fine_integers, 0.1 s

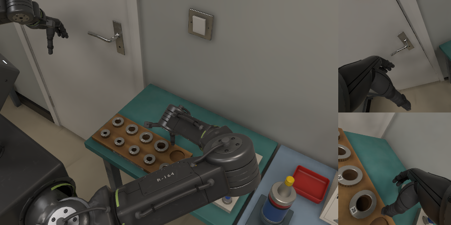R 531 -89 47, 0 0 -100, 90 44 0, 63, tips 12 1 105, 20 77 106, 5 76 106, -8 34 52, -18 34 46. L 460 350 266, -1 0 -100, -92 -40 1, 81, tips 13 10 103, 18 -89 104, 3 -90 105, -11 -90 102, -24 -88 86. Base. Camera -6 -483 846, 55 43 -72, 61 -79 0
53093,-8898,4694,-16634,-26616,42,6277,1226,94,10452,1983,7658,10566,487,7604,10555,-841,3355,5166,-1850,3361,4625,46039,35039,26618,26177,-17226,-50,8060,1265,1034,10330,1773,-8905,10425,333,-8955,10524,-1053,-9011,10210,-2365,-8790,8573,0,0,0

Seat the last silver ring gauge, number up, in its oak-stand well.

58831,-10899,4122,-15493,-27380,5,6203,1224,244,10456,1983,7615,10561,483,7691,10550,-846,3391,5395,-1850,3361,4725,46073,35039,26605,26177,-17228,-63,8060,1262,1034,10330,1774,-8905,10425,332,-8955,10524,-1055,-9011,10210,-2366,-8790,8573,13,7,-5
